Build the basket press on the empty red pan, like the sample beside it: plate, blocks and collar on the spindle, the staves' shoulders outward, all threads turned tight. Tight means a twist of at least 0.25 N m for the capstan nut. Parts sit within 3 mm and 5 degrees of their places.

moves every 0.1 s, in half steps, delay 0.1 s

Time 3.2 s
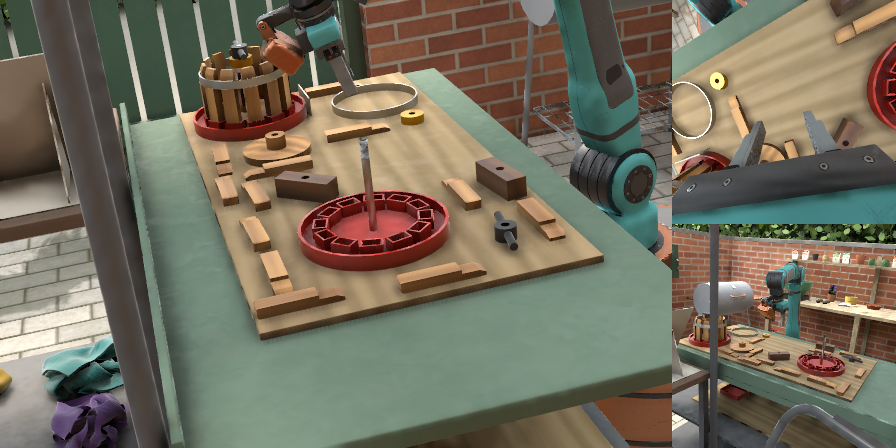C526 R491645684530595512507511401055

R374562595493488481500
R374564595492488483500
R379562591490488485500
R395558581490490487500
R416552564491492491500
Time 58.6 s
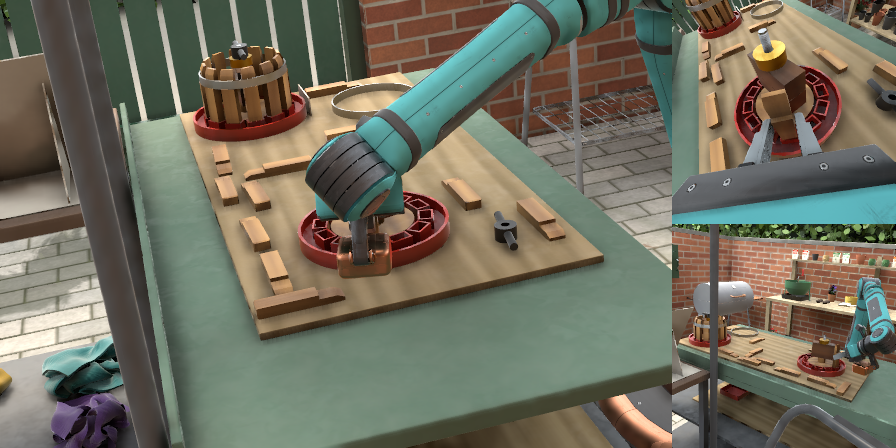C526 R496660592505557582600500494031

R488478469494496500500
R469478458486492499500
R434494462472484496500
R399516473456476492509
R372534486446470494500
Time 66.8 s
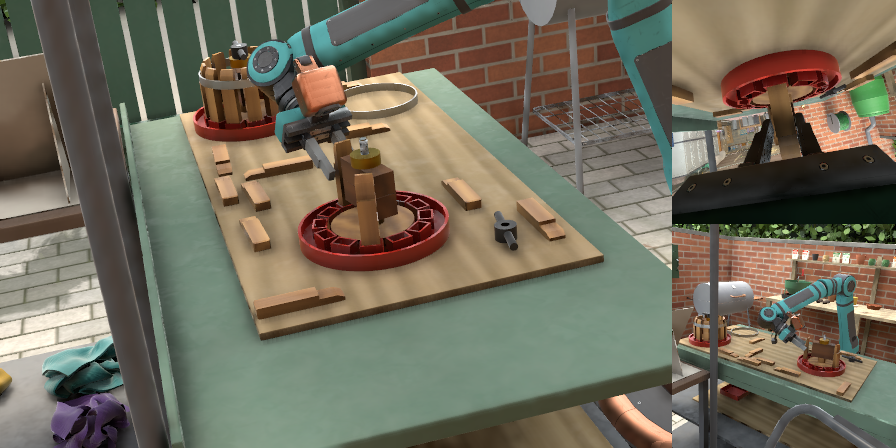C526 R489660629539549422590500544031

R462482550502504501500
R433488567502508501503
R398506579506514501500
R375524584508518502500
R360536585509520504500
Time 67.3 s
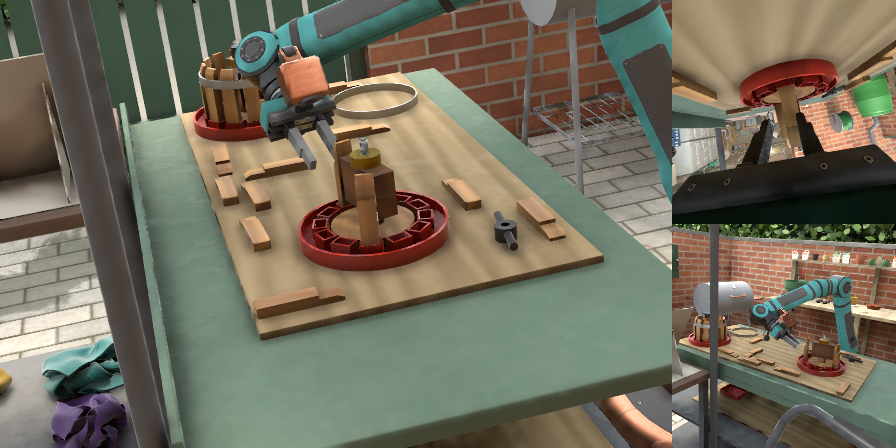C526 R480658638536550421591500542034

R361540580509520504500
R380540569509518506500
R406538553507514505500
R443536531
R472530516
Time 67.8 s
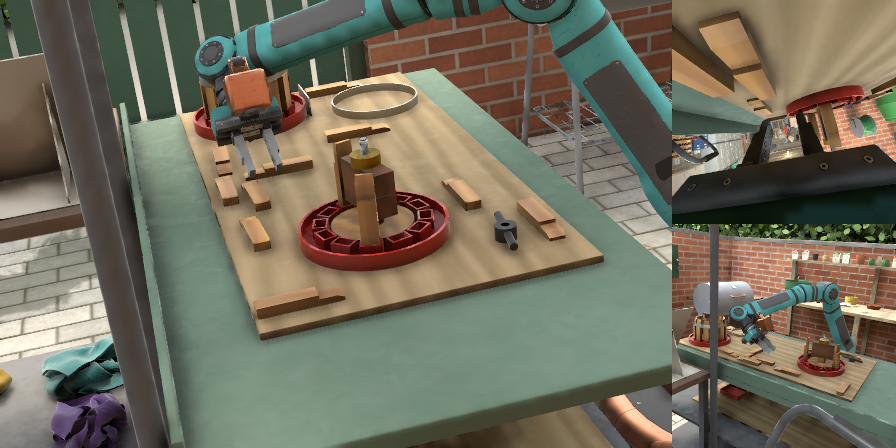C526 R455666653526555420595500530034

R490520505
hold
hold
hold
hold
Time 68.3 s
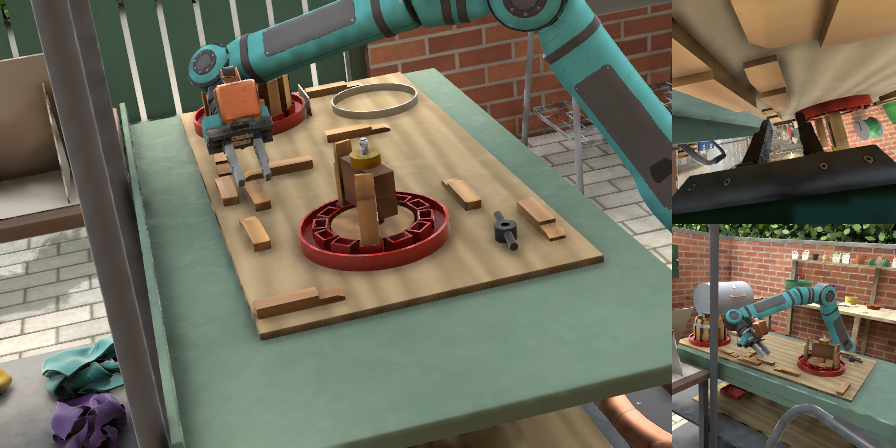C526 R451670655524556420596500529034

hold
hold
R503498497
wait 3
R501508498
R501520498500502500500
R501530498
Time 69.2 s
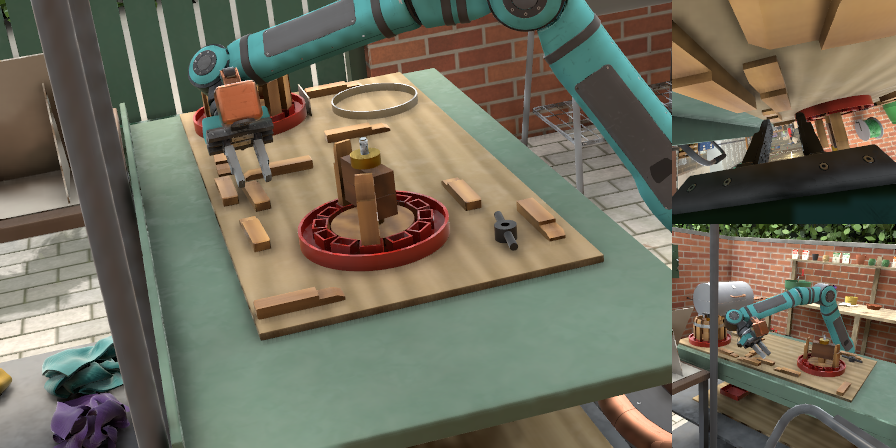C526 R451670655524556420596500529034

R502532499
R502528499
R502520499
R502512499
hold
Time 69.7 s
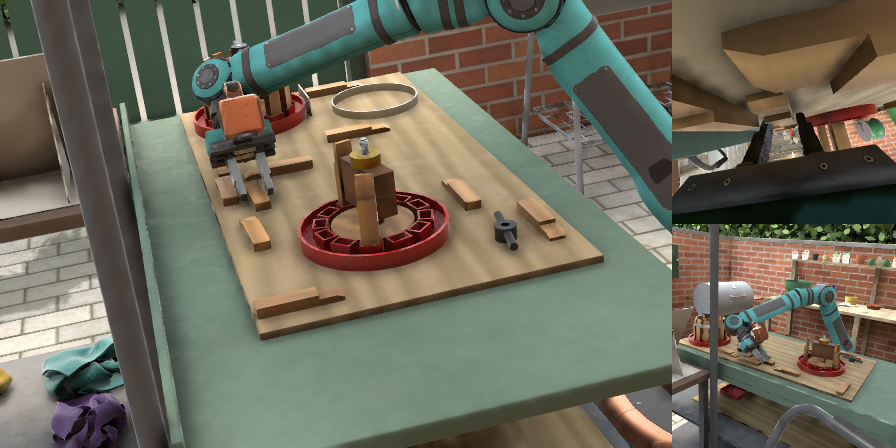C526 R451676655523556420596500528034

hold
R502498499500500500466
hold
hold
R500498500
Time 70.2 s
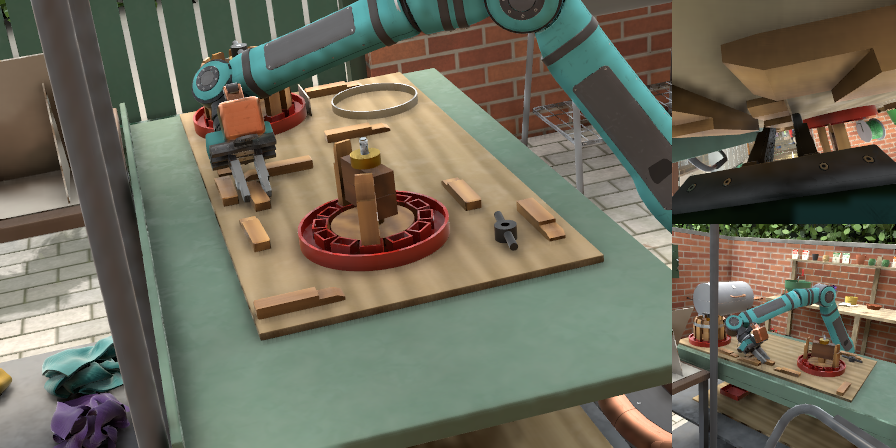C526 R452677655523556420596500528025

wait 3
R502484499
R504468495502500499500
R509448484510502488500
R516438467521504477500
R524446446536508461500
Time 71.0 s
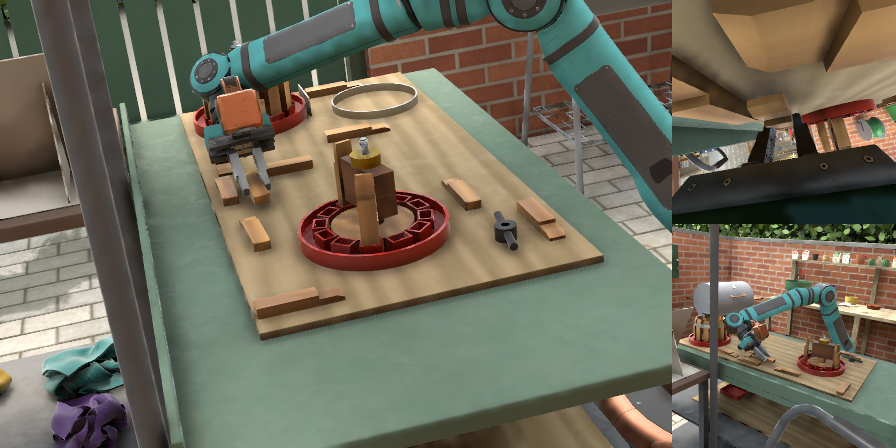C526 R452672654524557421596497527025

R530460430549512450500
R534472418560516446500
R535478416565520446500
R538480416570522449500
R537480417572526454500
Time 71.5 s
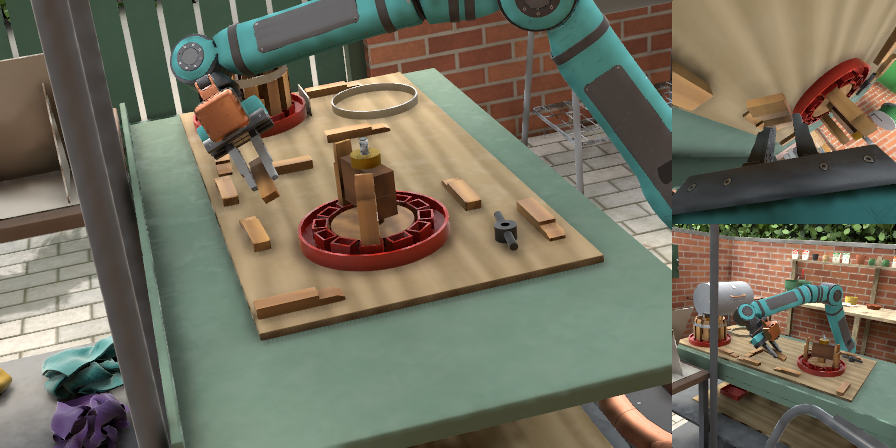C526 R457666641539570441591459511025

R537480417576528458500
R536480416578530464500
R534480418579532470500
R533478419581534476500
R532478421581536484500
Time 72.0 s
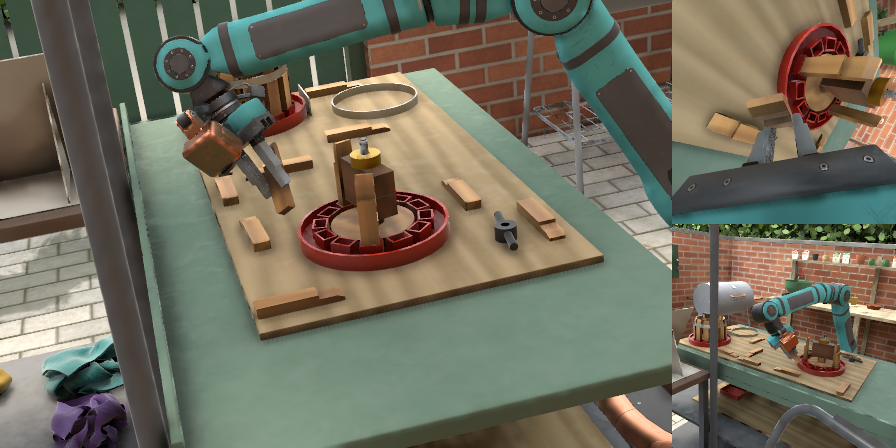C526 R464663625551581471575442468025

R531478420581538488500
R531478420580538498500
R530478420579540505500
R531478424576540511500
R532482431572538517500
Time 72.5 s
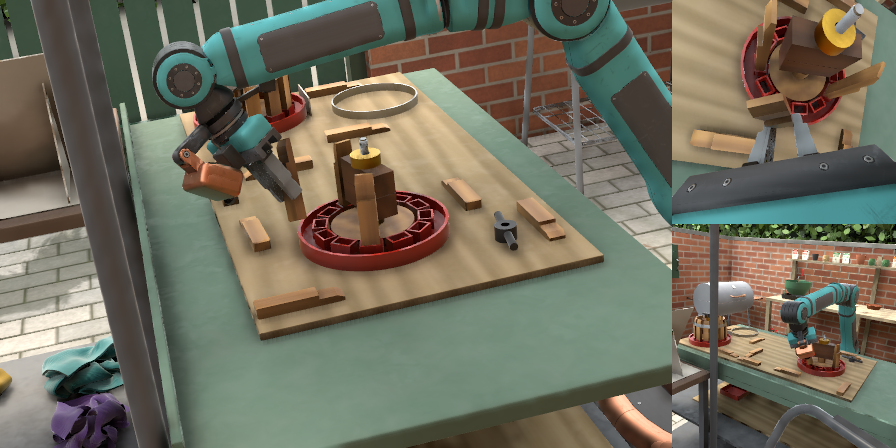C526 R470659609552585503558468425025

R540500452561530512500
R548516476544522505500
R546524496
R537522506512506499500
R526514506504502500500
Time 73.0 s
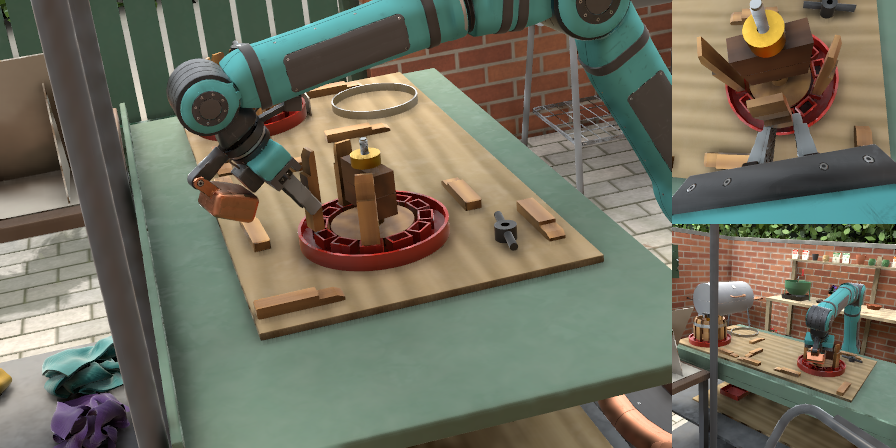C526 R477661602550583524545499411025

hold
hold
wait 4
R501496503
R502496505
hold
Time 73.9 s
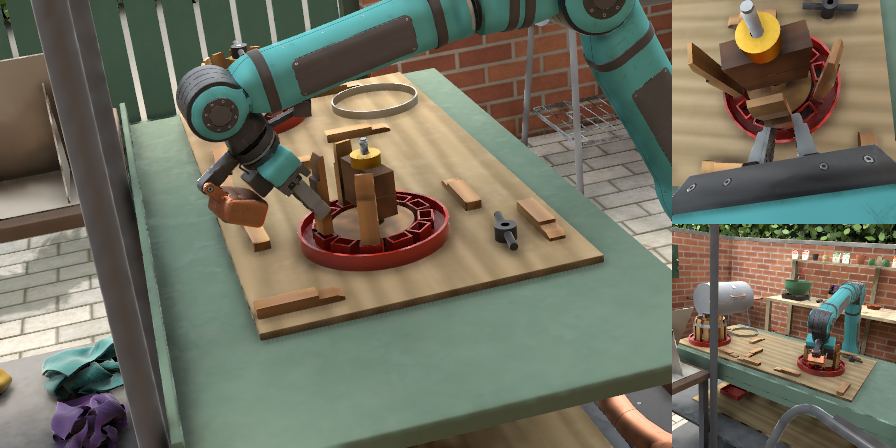C526 R479662602550583525545500411025

hold
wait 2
R501498503
R501502503
R501506503
R502510501
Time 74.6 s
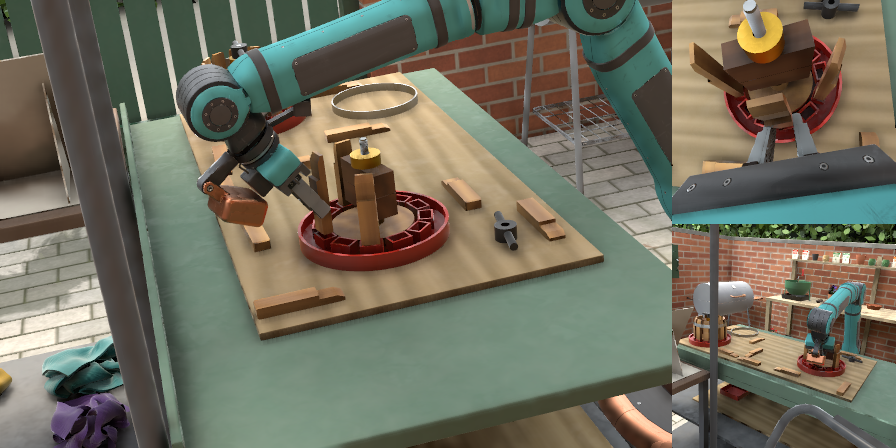C526 R479662603550583525545500411025

R502510501
R502512501
R502512501
R502514501
R502514501
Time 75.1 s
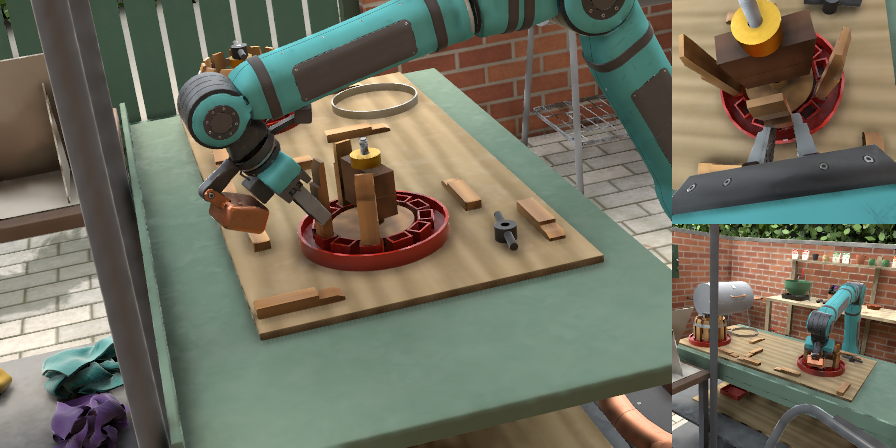C526 R479665603550583525545500411025

R502514501
R501512503
hold
hold
hold
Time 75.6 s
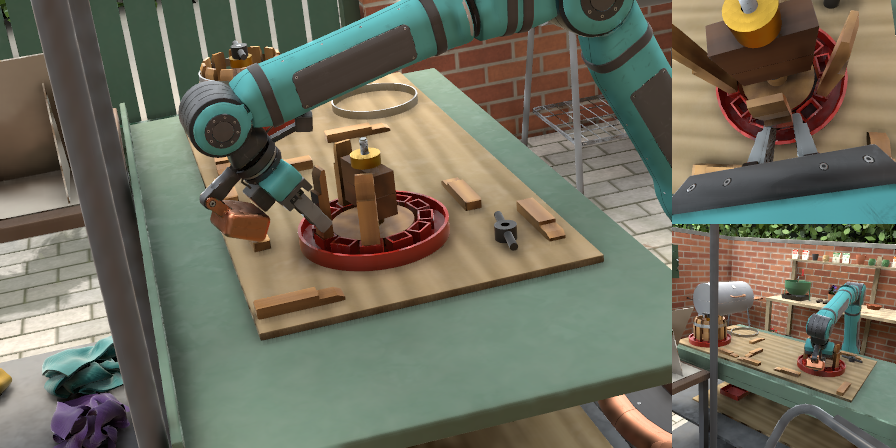C526 R479668603550583525545500410025

R502498501
hold
hold
R502498501500500500510
R502498501500500500506
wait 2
R502492501
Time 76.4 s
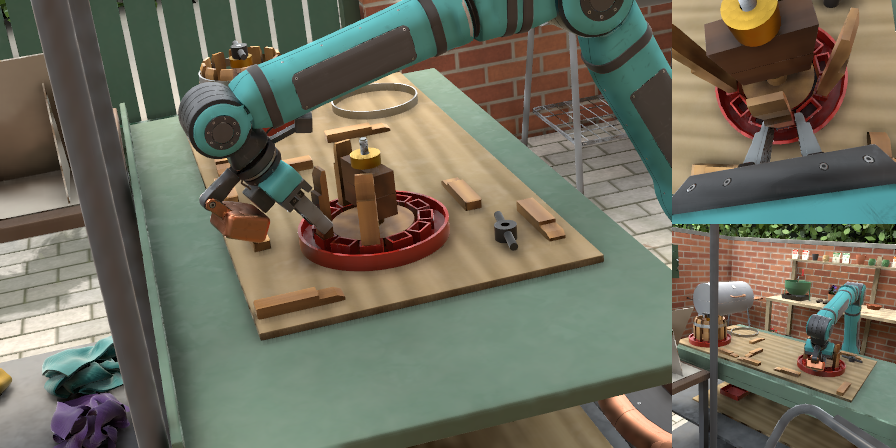C526 R479668603550583525545500410031

R494482499
R479470501
R453460514499504502500
R426460537497506505509
R405474571496508507500
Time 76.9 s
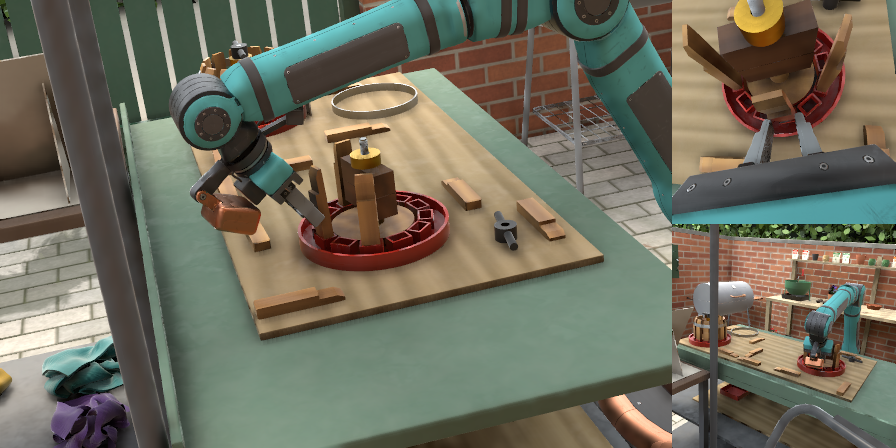C526 R475664603550583524544500410035

R391490605497510510500
R392502626498512510500
R401506642497512512500
R416508653498512510500
R436508662499512508500
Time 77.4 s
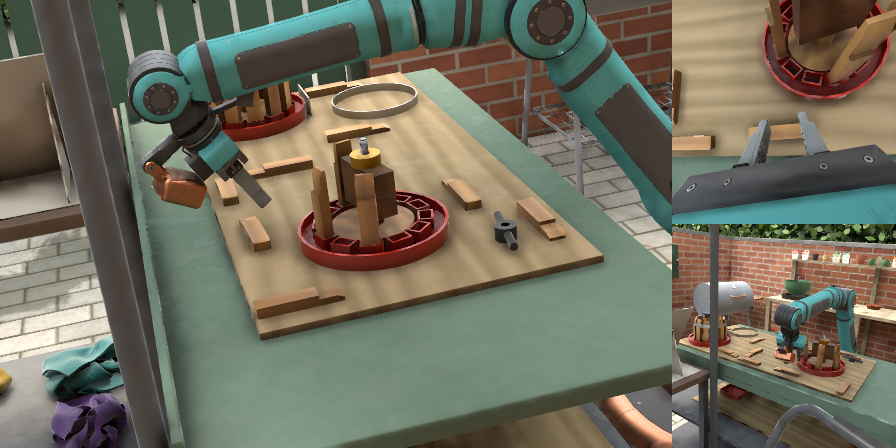C526 R455663623546587518537500407040

R458508668500512506500
R478510673500512504500
R499508676501512503500
R520508675502512501500
R536506673501514498500
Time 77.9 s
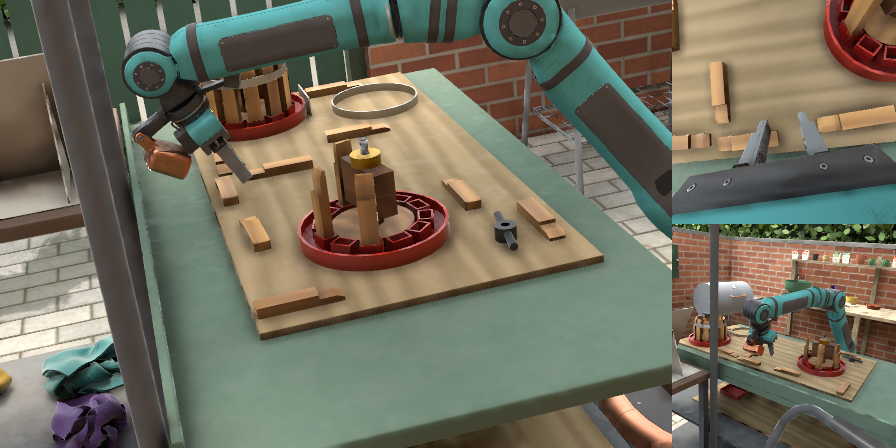C526 R448665655545588514529500404040

R546508662501512498500
R545510639501512498500
R539516607500508498500
R527520566
R517522535
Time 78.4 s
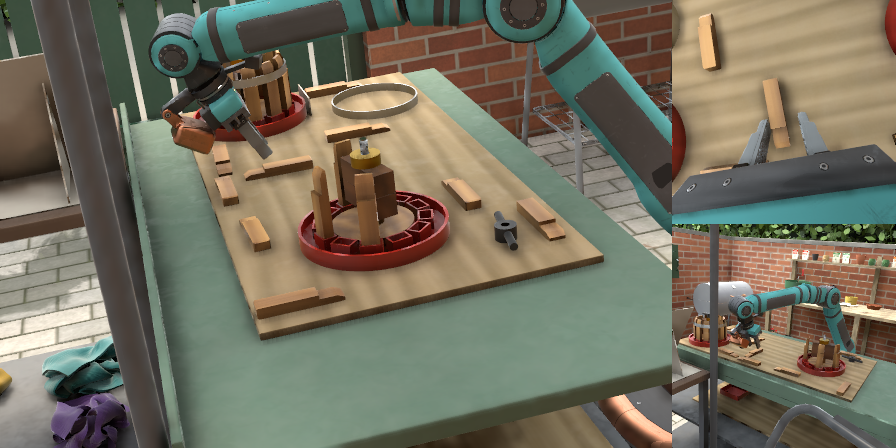C526 R455668683547588510521500402040

hold
R503508503
hold
hold
hold
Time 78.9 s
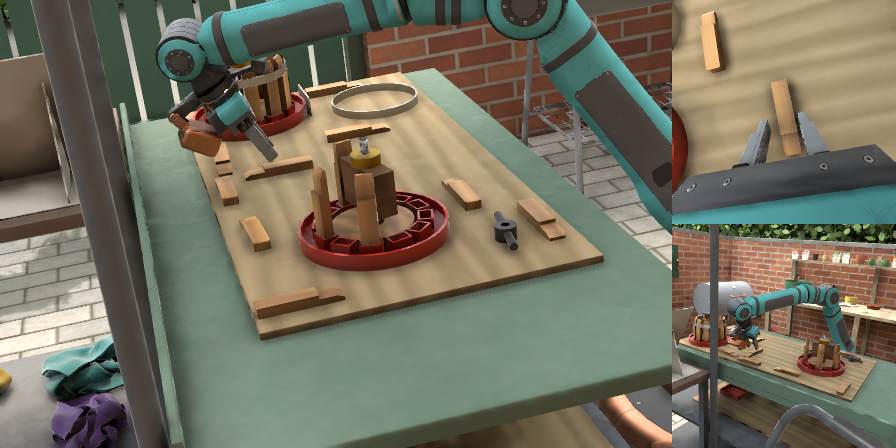C526 R457670686548587510521500402040

hold
hold
hold
R501498496
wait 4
R502508498
R502518498500502500500
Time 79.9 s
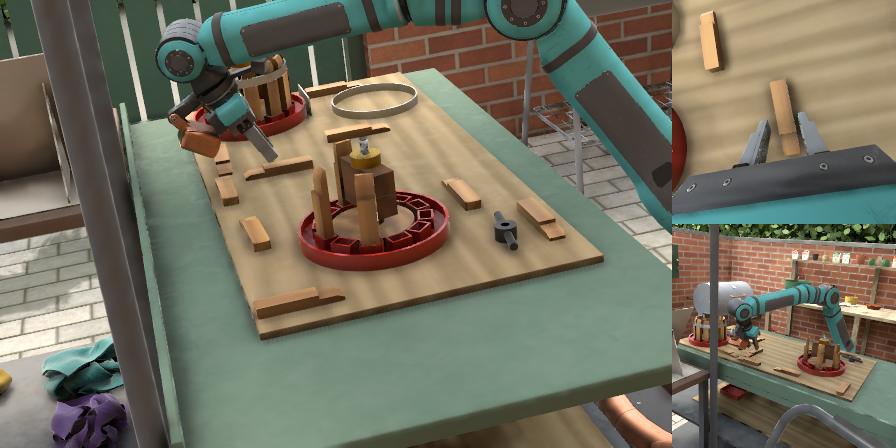C526 R457671686548587510521500402040

R502528498
R502532498
R502528500
R502522500
hold
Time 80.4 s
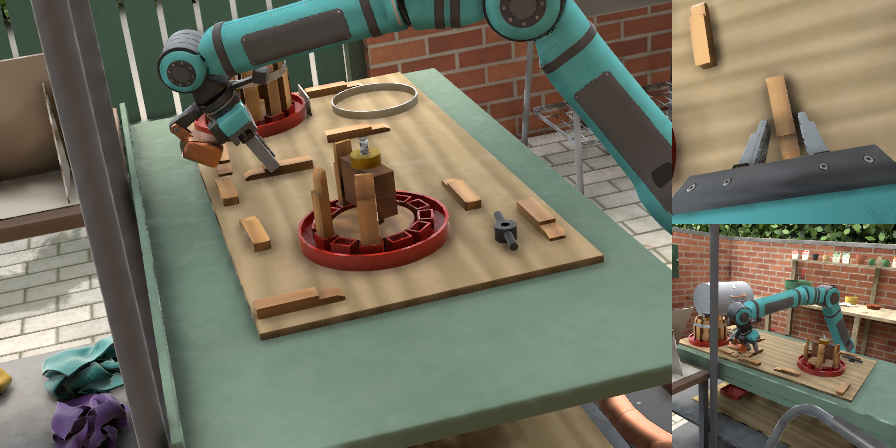C526 R457676685548587510520500402040

R502506498
hold
R500498498500500502460
hold
hold
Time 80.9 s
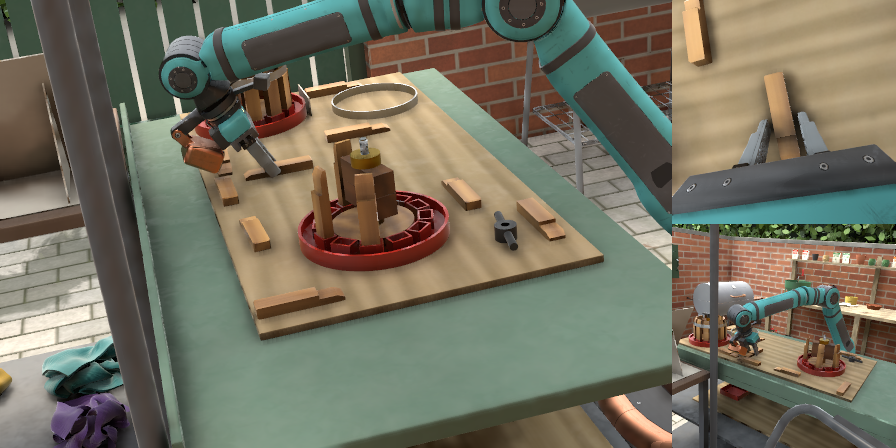C526 R457678685548587510520500402040

R502498500
hold
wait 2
R502482498
R505466497498500502500
R515446487489494506500
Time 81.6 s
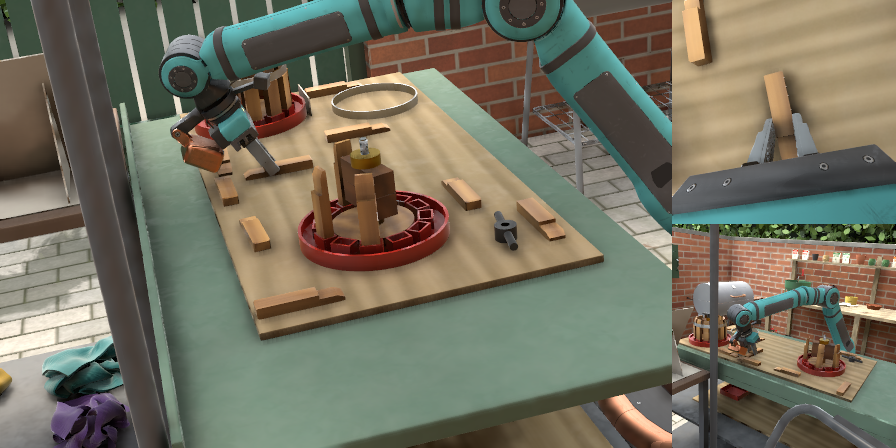C526 R457677685547588510520500402025

R530436472475486511500
R551442454457478519500
R568454436442472528500
R578464426434468536500
R585468420432466543500
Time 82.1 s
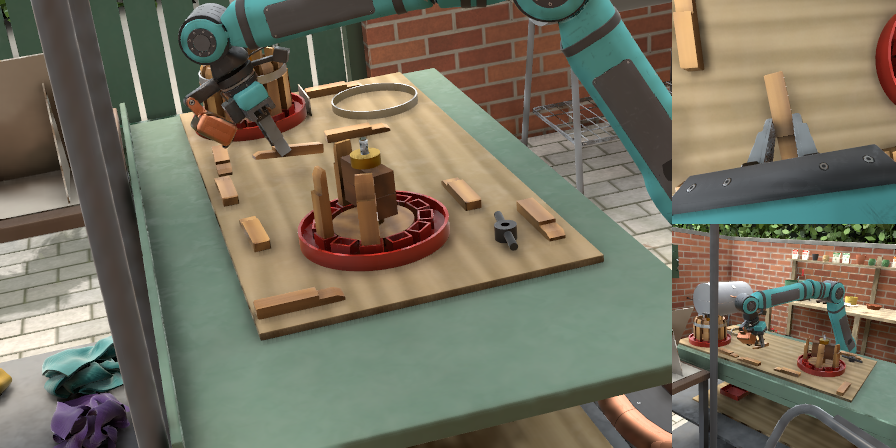C526 R464667678538592495532481407025

R586470415432468549500
R590468412433472553500
R591466412437476559500
R592464410440478564500
R595460409444482568500
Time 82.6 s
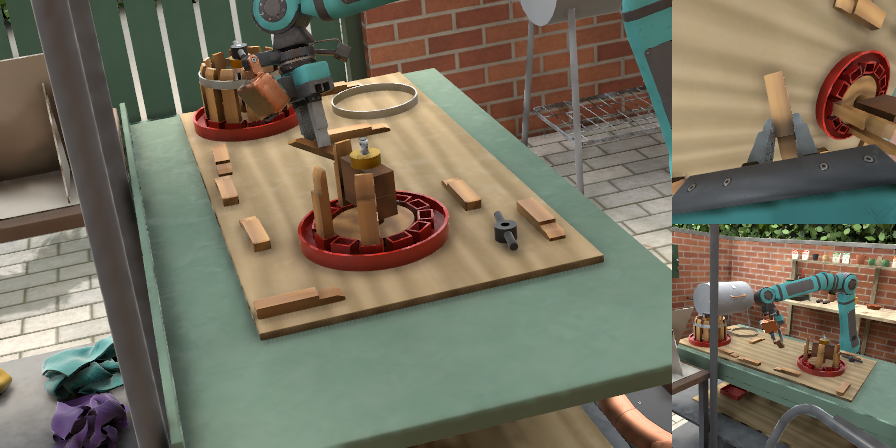C526 R480662662512591459560461430025

R595458409449488573500
R600458407453492576500
R600456408459498580500
R601456408466502582500
R598460409472506580500
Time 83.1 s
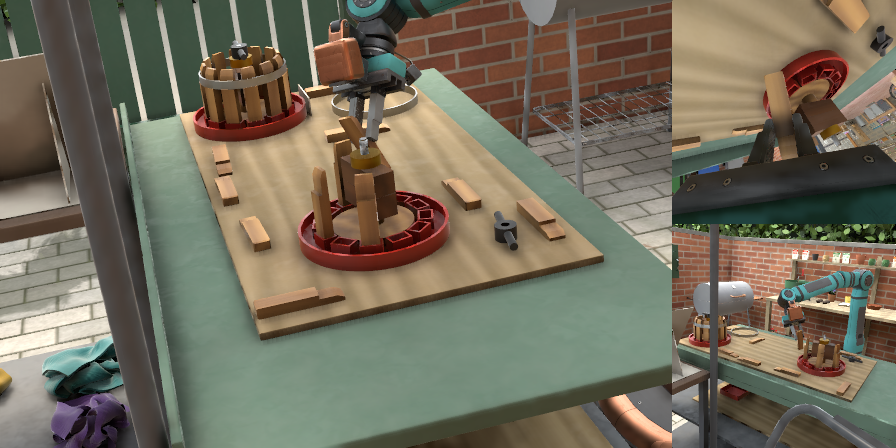C526 R499654645476570432581476446025

R571482415481508562500
R539506423487508544500
R510522441494504523500
R497524459
R496514476499500506500
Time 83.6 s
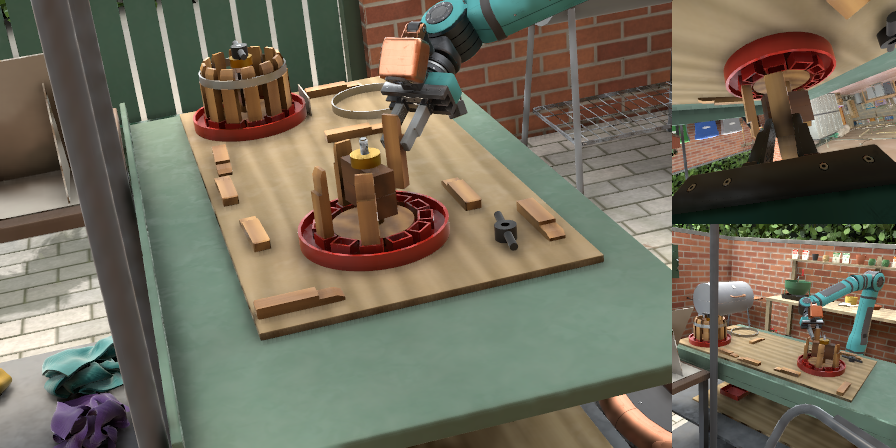C526 R509653630452549427583499444025

hold
hold
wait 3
R503500501
R503504501499500498500
R503508501
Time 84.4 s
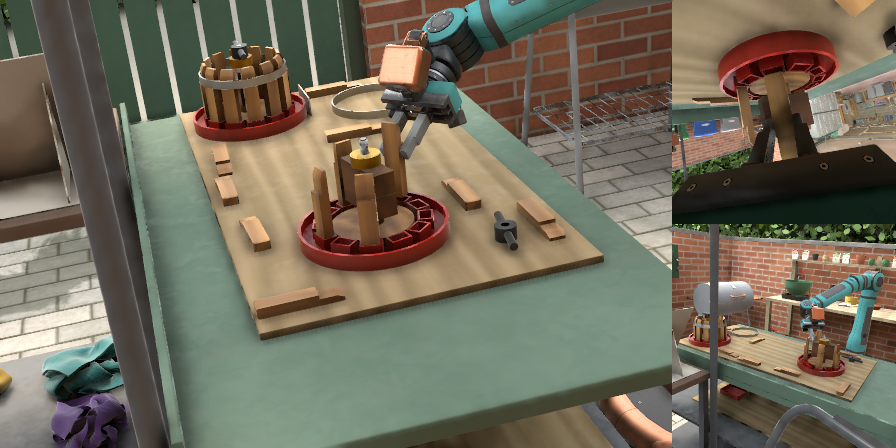C526 R508654628451548427583500444025

R502510499
R502512499
R502514499
R502514499
R500516500
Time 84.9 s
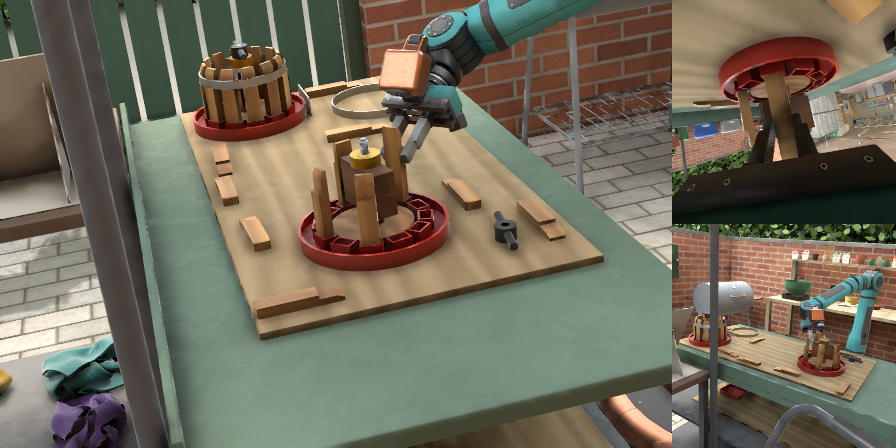C526 R508656628451548427583500444025

R502514499
R502514499
R502510499
R502506499
hold
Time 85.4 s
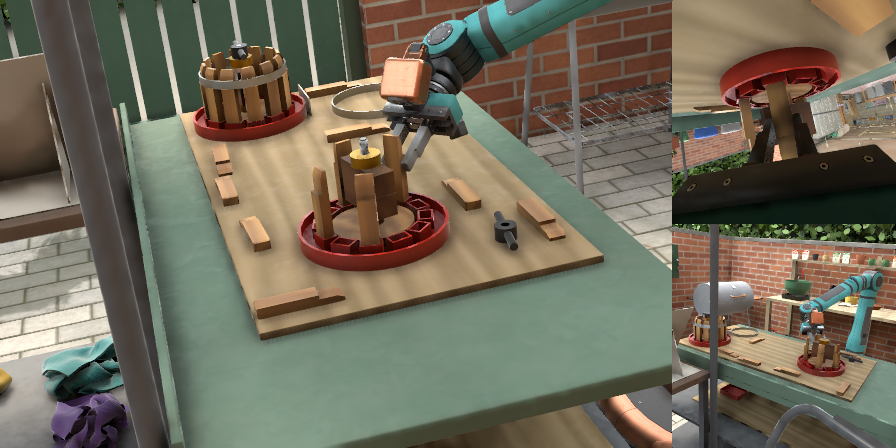C526 R508660628452548427583499444025

hold
hold
R502498499500500500510
R502498499500500500506
hold
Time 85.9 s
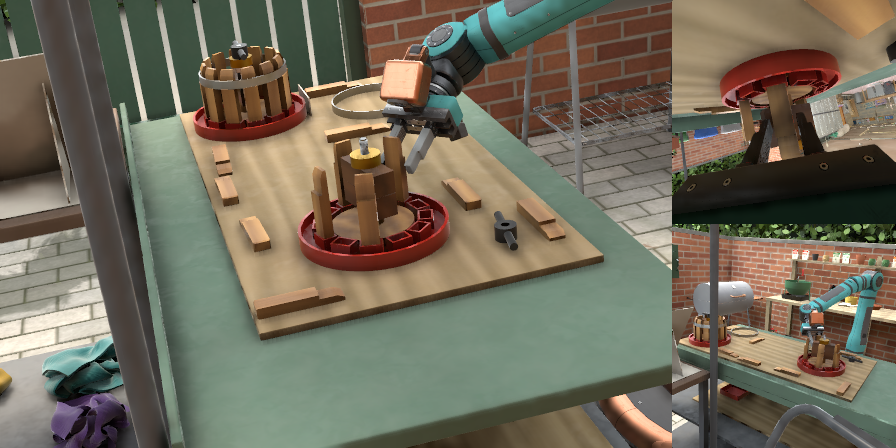C526 R508660628452548427583499444035

hold
R505496504
R512488514
R517482532500502500500
R514478568500510500500
R504482603502520499507
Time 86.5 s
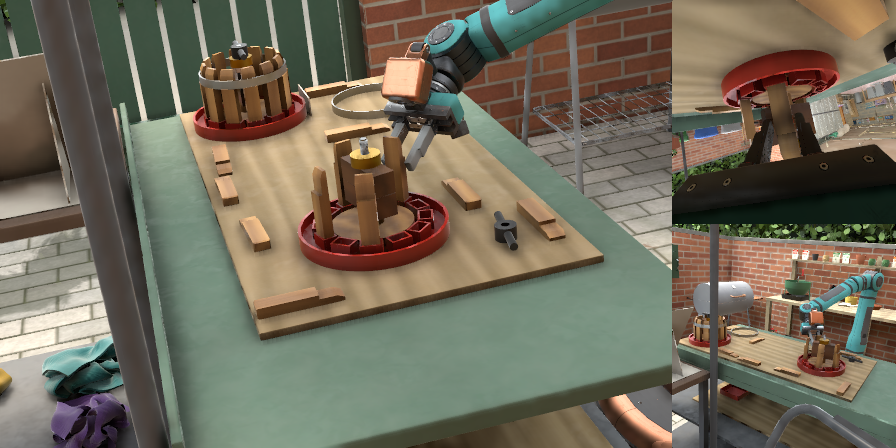C526 R509659629451548427583499444031

R486494638503534498500
R467506662505544496500
R455514676505550496500
R450518684504552496500
R449518686504550496500
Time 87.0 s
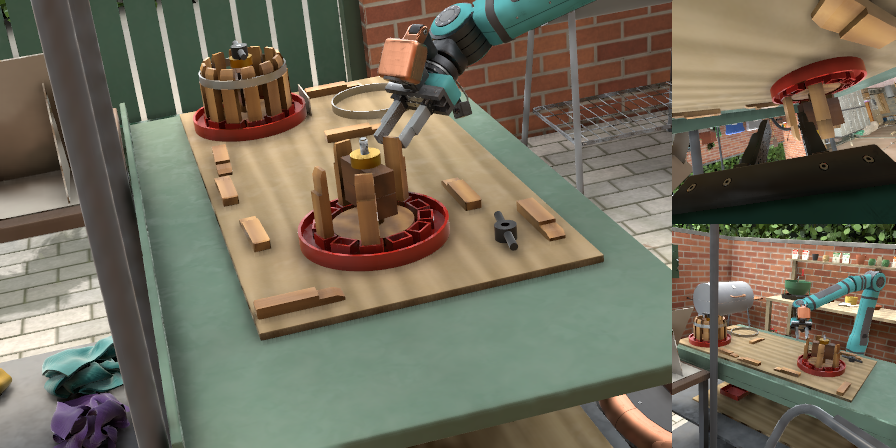C526 R506658654439550439570499429038

R449520688504550495500
R451520688505548494500
R451520688505548496500
R453520687505546496500
R454520678504544496500
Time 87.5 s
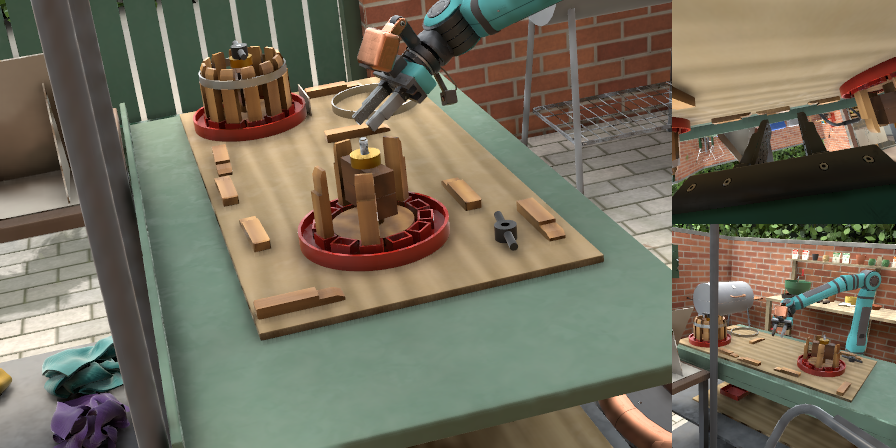C526 R496662689425554462544498410038

R461522655503536497500
R469522623505528498500
R481526578502518499500
R491526541
R496518516502506500500
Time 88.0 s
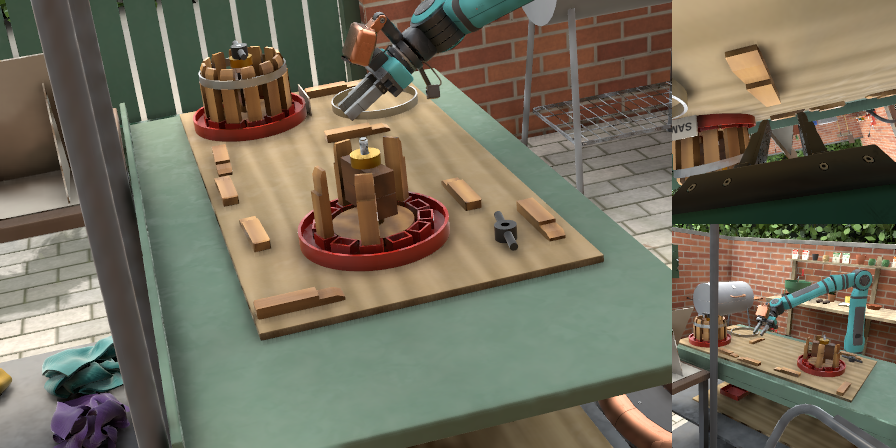C526 R489667718419556480523499403038

hold
hold
hold
R502508498
R502520498
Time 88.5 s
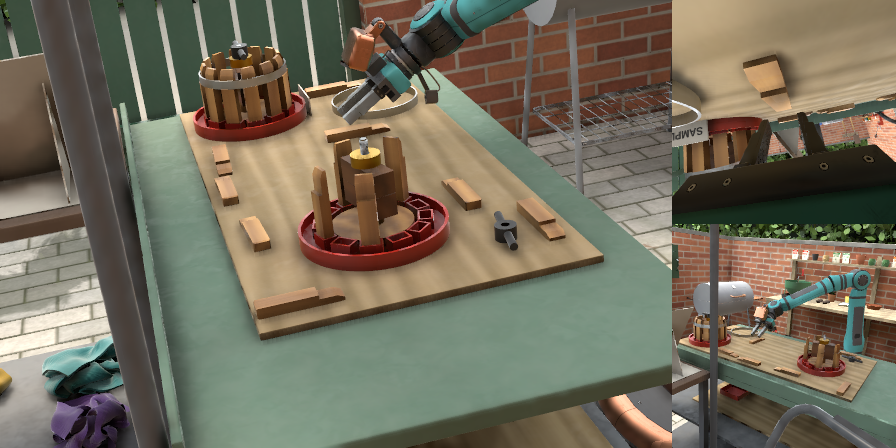C526 R488670720419556483521500402038

R502530498
R500532498
R500528498
R501522496
hold
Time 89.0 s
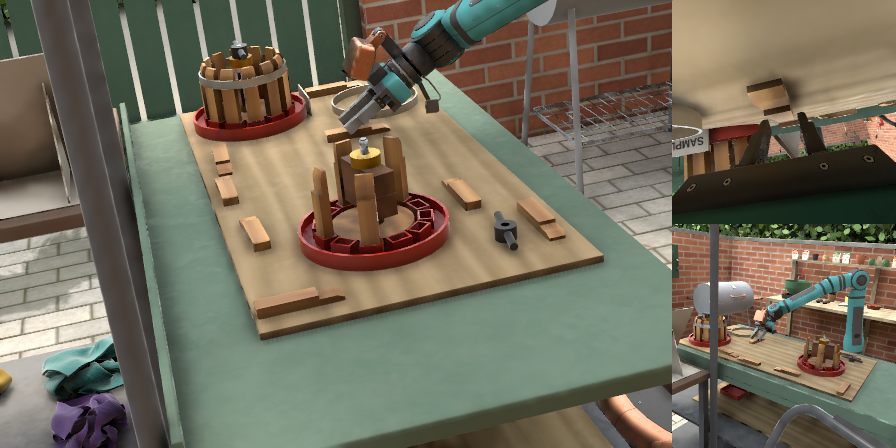C526 R488675720419556483521500402038

R503506497
R502500498
R502498498500500500462
hold
hold
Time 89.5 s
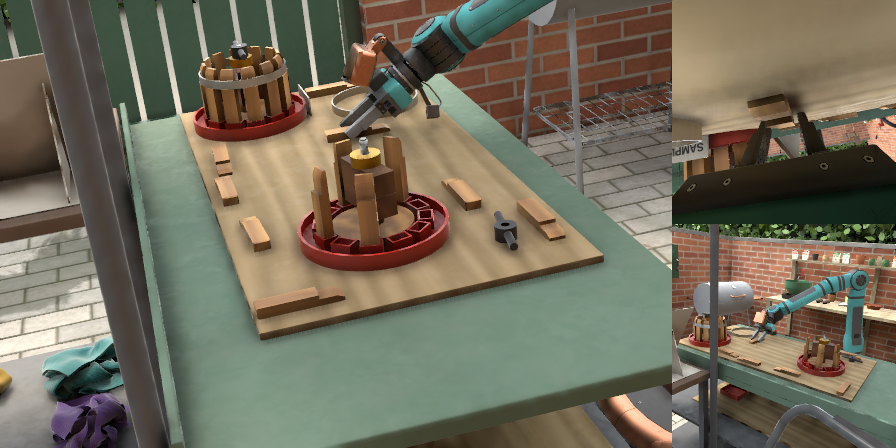C526 R488677720419556483521500402036

hold
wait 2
R502482498
R501468494498500500500
R496448471491494494500
R491440439482486488500
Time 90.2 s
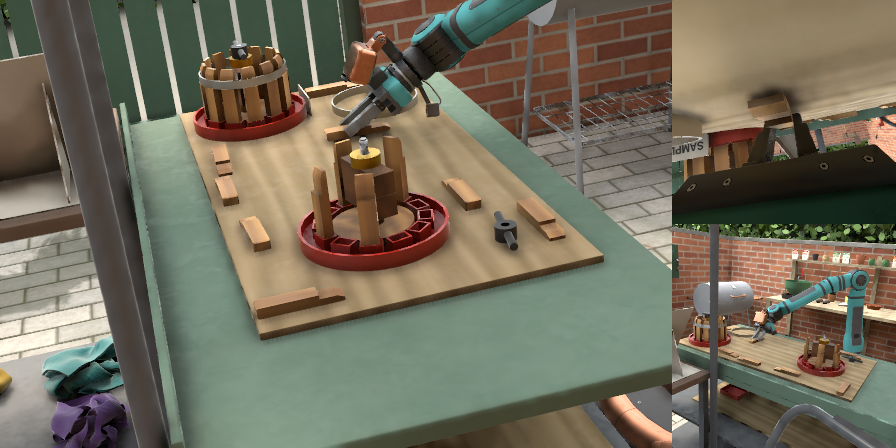C526 R488675720419556483521500402025

R482446396471478475500
R476458359460470462500
R474472336458466449500
R474478325460466438500
R477482323467466429500
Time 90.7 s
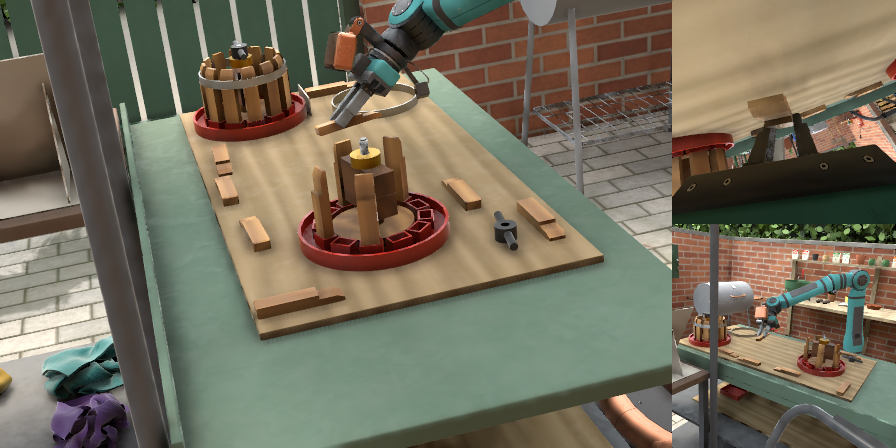C526 R485666701433563461532478408025

R480482323476470422500
R480482326486472417500
R479482329498476415500
R479480335511480414500
R480480339520484416500
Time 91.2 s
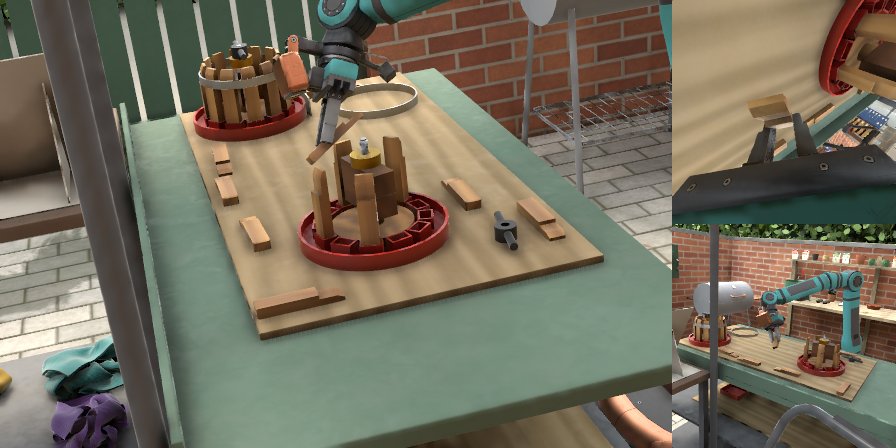C526 R480663668478578442529448420025

R480480345532490418500
R478480347541494422500
R477478352554500427500
R476478357560502434500
R478478364567506444500
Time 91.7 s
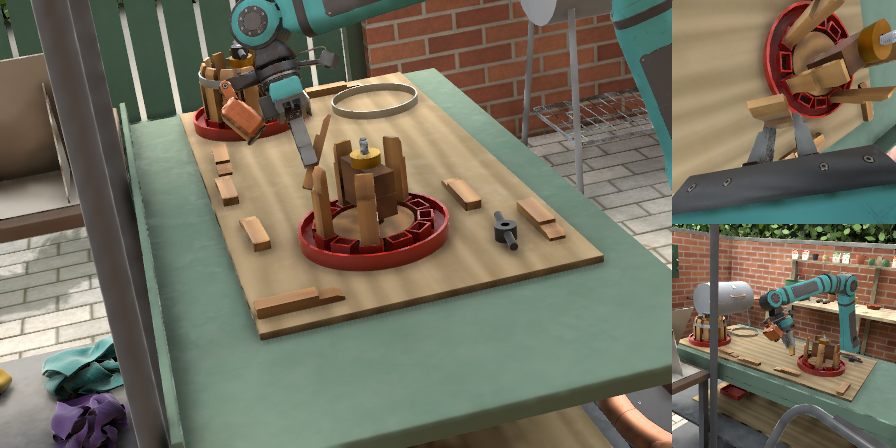C526 R475660638527587459508456411025

R483484373568508453500
R503500396558510465500
R523516426544508475500
R532524457
R533522480512502493500
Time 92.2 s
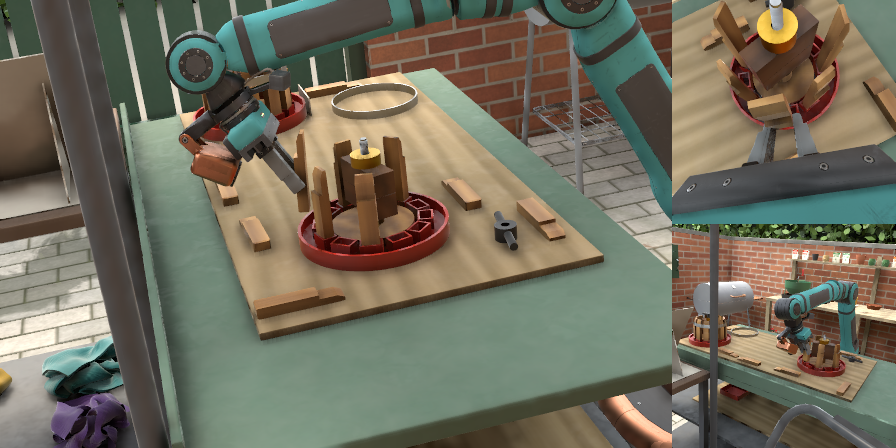C526 R473659615553584493495495400025

R522514493
hold
R506502502
hold
hold
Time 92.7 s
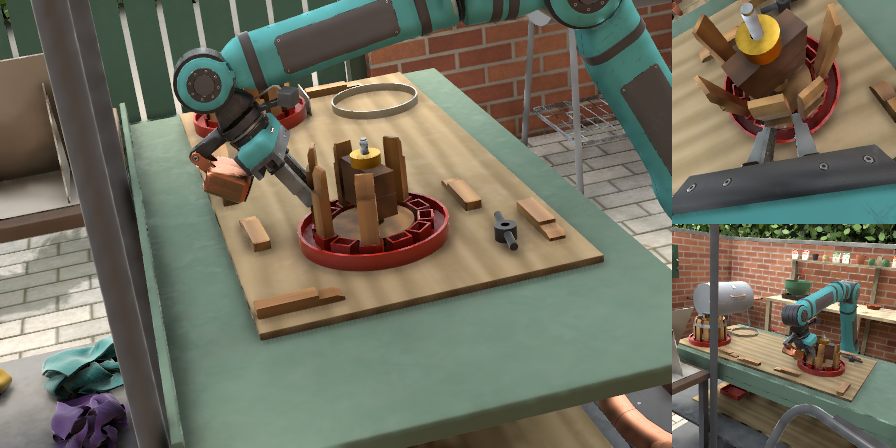C526 R477662613556583497494500400025

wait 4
R502496504
hold
hold
R502498504
R502500504
R502504504
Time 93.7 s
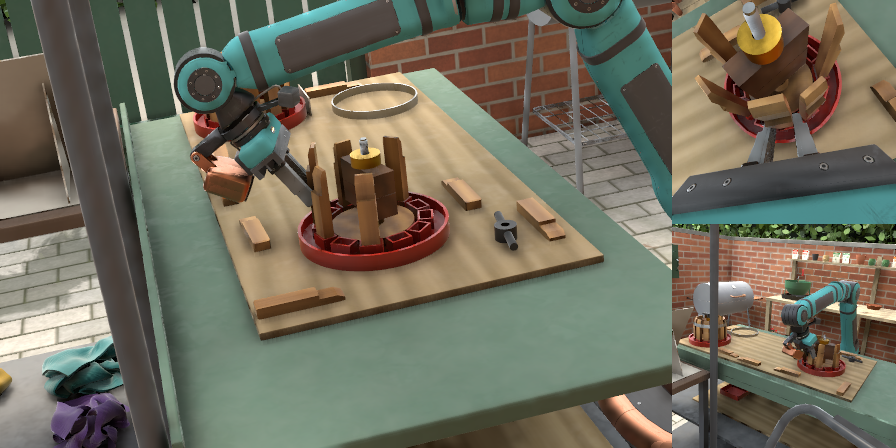C526 R477662613556583497494500400025

R502508502
R502510502
R502512502
R502514502
R502516502
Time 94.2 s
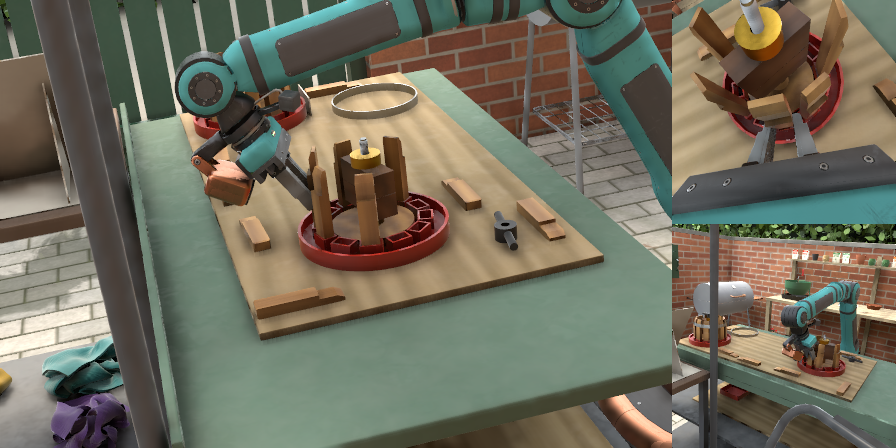C526 R477664613556583496494500400025

R502514502
R502514502
R502512502
R502508502500500502500
hold
